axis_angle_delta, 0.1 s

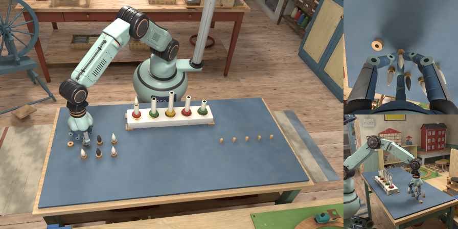R 416 -394 48, 1 -1 -100, 10 100 -1, 13, tips 0 -14 146, 12 7 146, -13 8 146. Base. Camera 1191 -202 913, -71 16 -69, 16 99 6

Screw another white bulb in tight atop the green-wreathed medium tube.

position: 0.0 0.0 0.0; gripper: 0.0; thumb: 0.0 0.9 -0.5; index: -1.2 -0.6 -0.7; middle: 1.1 -0.6 -0.6
